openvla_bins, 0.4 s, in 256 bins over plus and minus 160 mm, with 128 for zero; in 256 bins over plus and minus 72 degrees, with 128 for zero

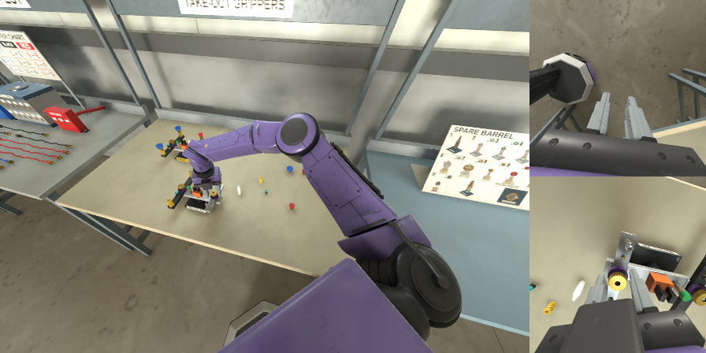R -208 66 713, 1 67 75, -99 13 -11, 37. L -522 322 313, 0 67 75, -72 -52 46, 26. Base. Head -30 48. Camera 669, 0 -66 -75

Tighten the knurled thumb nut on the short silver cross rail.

128 128 128 128 75 68 101 128 128 128 128 128 128 71 128 128 128 128 128
